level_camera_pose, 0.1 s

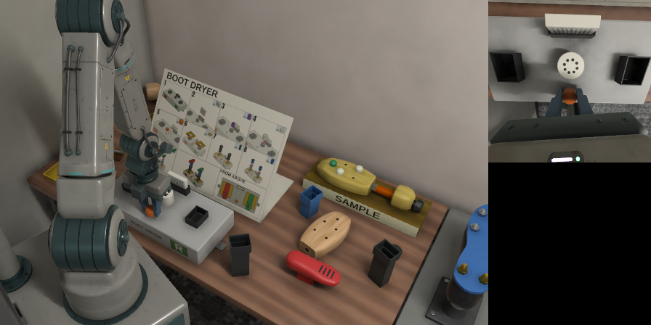R -232 976 873, 0 100 0, 90 0 -45, 26. Base. Camera 1059, 0 68 73, 100 -1 0
R442744468500600500590500455026 B500500500

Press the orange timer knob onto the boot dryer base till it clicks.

R442744468500600500590500455016
